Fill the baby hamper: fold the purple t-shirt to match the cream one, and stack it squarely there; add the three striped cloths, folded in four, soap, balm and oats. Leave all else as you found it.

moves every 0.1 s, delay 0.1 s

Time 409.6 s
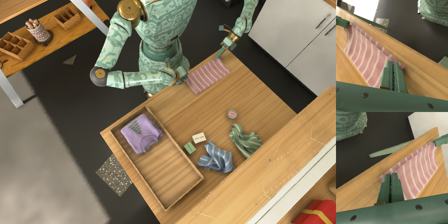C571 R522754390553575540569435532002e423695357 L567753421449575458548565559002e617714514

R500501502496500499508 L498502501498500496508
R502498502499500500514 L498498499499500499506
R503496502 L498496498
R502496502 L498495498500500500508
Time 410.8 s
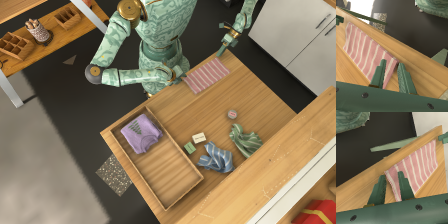C571 R517752386553577535568437536025e418692359 L571751425455578456553563557025e618709518

R502486493500506512500 L500486501504502491500
R504483491501507512505 L499484501504503491500
R503484491501507512500 L500486500504503491500
R502487494501506511500 L500488500504502492500
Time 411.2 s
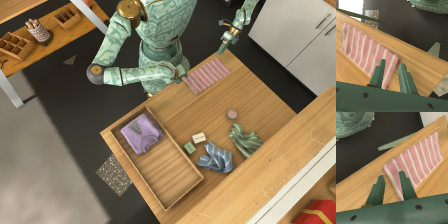C571 R518747383545584531580447529030e423689356 L571746425462584461561554558028e620707513

R501492496500503507500 L500493501502501495500
L499497501501501498503
hold
R500500501500500500500 L500500500500500500500
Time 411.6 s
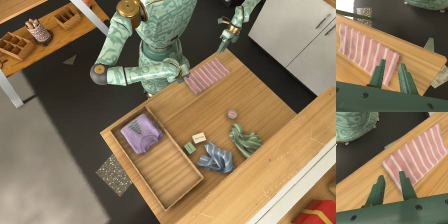C571 R519743381537588529586456525030e427686354 L571743425468588465566547558031e621705509

hold
hold
hold
R502499499501507503500 L499499500500500499500
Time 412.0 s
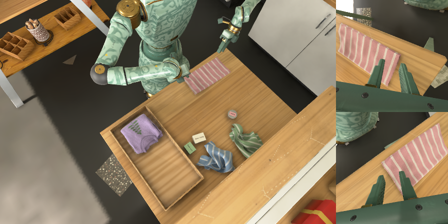C571 R519743382537588529586456525030e427686354 L571743425468588465566547558031e621705509

R504499498503514505500 L498499499501500498500
R505499497503517506500 L497499499501501497500
R505499497503517507503 L497499499501501497500
R506498497503517507500 L497498499501500497500
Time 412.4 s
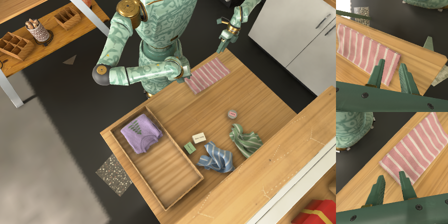C571 R521743381536590525592462506030e430686354 L570743425471589466568544558031e621705507

R506498496503517507500 L497498499501500497503
R506498496503517507500 L497498499501500497500
R507497496503517506500 L496498498500500497500
R508497496503517506500 L496498498500500497500
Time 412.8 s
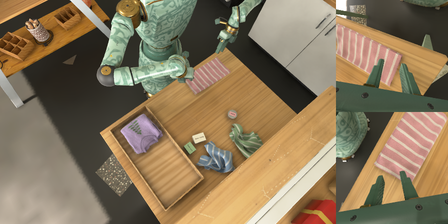C571 R524742379532593521594473477033e436686352 L569742424475591467570540559034e621705502

R509497495503517507500 L496497498501501497500
R509497496503516507500 L496497498501501496500
R509497496503516506503 L496498498501500497503
R509497496503517506500 L495497498501500497500
